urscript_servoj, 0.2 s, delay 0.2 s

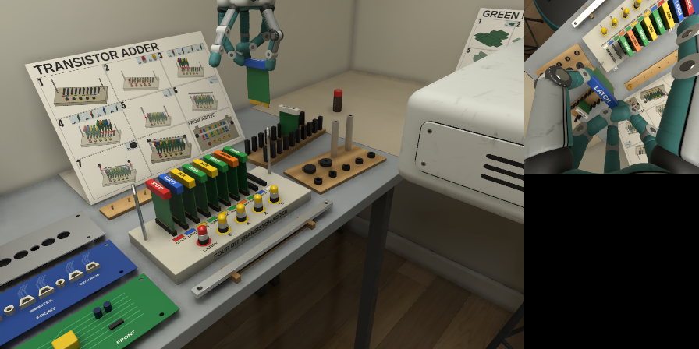R joints 2 30 99 5 55 -7, 594 -2 260, -6 8 -100, 100 3 -6, 39, tips 0 -55 148, 111 -36 129, 7 12 144, -6 12 144, 16 5 117. Torso joints 783. Base. Camera 29 490 441, 64 -58 -50, -69 -72 -4
servoj([0.0406, 0.5221, 1.7320, 0.0923, 0.9525, -0.1260])
rq_move(192)
set_thumb([0.000, -0.055, 0.148])
set_index([0.111, -0.036, 0.129])
set_middle([0.007, 0.012, 0.144])
set_ring([-0.006, 0.012, 0.144])
set_little([0.016, 0.005, 0.117])
set_torso([0.783])
set_base([0.000, 0.000, 0.0000])

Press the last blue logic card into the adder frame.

servoj([-0.0628, 0.6042, 1.8034, 0.1163, 0.8091, -0.0352])
rq_move(216)
set_thumb([0.000, -0.018, 0.137])
set_index([0.111, -0.036, 0.130])
set_middle([-0.005, -0.006, 0.129])
set_ring([0.005, -0.007, 0.129])
set_little([0.016, 0.005, 0.116])
set_base([0.000, 0.000, 0.0001])
